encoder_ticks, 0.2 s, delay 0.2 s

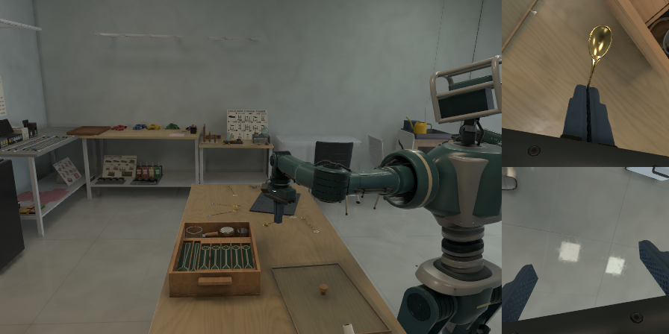R joints 139 89 -123 121 -82 90 114, 373 -375 1156, 21 11 -97, 97 13 22, 110. L joints 66 107 -67 113 -84 87 114, 289 515 1091, 1 1 -100, 96 29 1, 1. Torso joints 500. Base. Camera -738 1048 1577, 89 -37 -25, -38 -93 2
3629,3057,652,3421,1116,3069,3348,110,2804,3264,1281,3330,1089,3034,3343,1,500,0,0,2048

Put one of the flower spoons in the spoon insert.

3628,3058,651,3422,1115,3068,3348,110,2809,3365,1212,3202,1126,2992,3499,0,501,0,0,2048
